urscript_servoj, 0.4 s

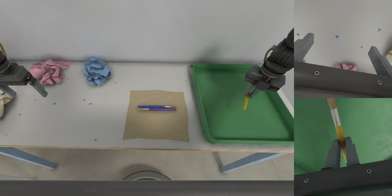R joints 108 56 -119 103 -74 6 -14, 487 -437 80, 0 0 -100, -51 -86 0, 12. L joints -42 129 24 114 -57 16 141, 445 451 137, 0 0 -100, 0 100 0, 110. Torso joints 643. Base. Head 0 55. Camera 122 0 568, 57 0 -82, 0 -100 0
servoj([1.8849, 0.9820, -2.0822, 1.7942, -1.2954, 0.1112, -0.2507]) # right
rq_move(227) # right
servoj([-0.7281, 2.2464, 0.4260, 1.9930, -0.9937, 0.2796, 2.4603]) # left
rq_move(0) # left
set_torso([0.643])
set_base([0.000, 0.000, 0.0000])
set_head([0.0010, 0.9588])

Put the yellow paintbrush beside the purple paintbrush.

servoj([1.8652, 0.8226, -2.0454, 1.9652, -1.2643, 0.0919, 0.3368]) # right
rq_move(233) # right
servoj([-0.7292, 2.2458, 0.4257, 1.9924, -0.9928, 0.2791, 2.4593]) # left
set_base([0.000, 0.000, -0.0002])
set_head([0.0020, 0.9586])
